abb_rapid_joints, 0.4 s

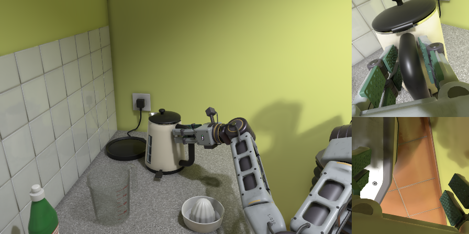R joints -32 11 -10 66 0 -26 1, 96 -307 289, 11 -4 -99, 22 -97 7, 112. L joints -28 61 27 142 12 -61 57, 535 433 1069, 92 26 -29, 26 -96 -2, 37. Torso joints 309. Camera -236 1018 1536, 75 -54 -38, -59 -81 0
T_ROB_R: MoveAbsJ [-32.0,10.9,-9.5,65.5,0.4,-26.5,1.0], vmax, fine, tool0;
T_ROB_R: g_MoveTo 111.9;
T_ROB_L: MoveAbsJ [-28.5,60.9,27.4,142.3,12.2,-60.8,57.2], vmax, fine, tool0;
T_ROB_L: g_MoveTo 36.6;
Set_torso [308.9];

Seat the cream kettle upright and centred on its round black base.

T_ROB_R: MoveAbsJ [-31.9,10.9,-9.5,65.5,0.4,-26.5,1.0], vmax, fine, tool0;
T_ROB_L: MoveAbsJ [-29.3,53.0,21.7,141.3,-8.6,-49.8,62.9], vmax, fine, tool0;
